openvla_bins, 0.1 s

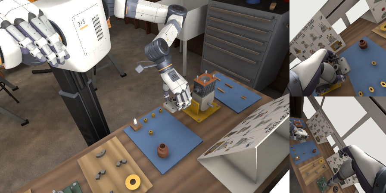R -220 -96 402, 11 74 66, 91 20 -37, 96, tips 15 -12 123, 21 106 124, 4 106 125, -13 107 122, -28 104 102. L 118 26 758, 11 75 66, -60 -48 64, 54, tips 17 -12 125, 22 -80 126, 4 -81 126, -13 -91 122, -28 -93 108. Base. Camera 668, -10 -74 -67

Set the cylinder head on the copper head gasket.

128 128 128 128 128 128 255 128 128 128 128 128 128 128 128 128 128 128 128 128 128 128 133 113 120 128 128 128 103 128 128 128 128 128 128 128 128 128 128 128 128 128 128 128 128 128 128
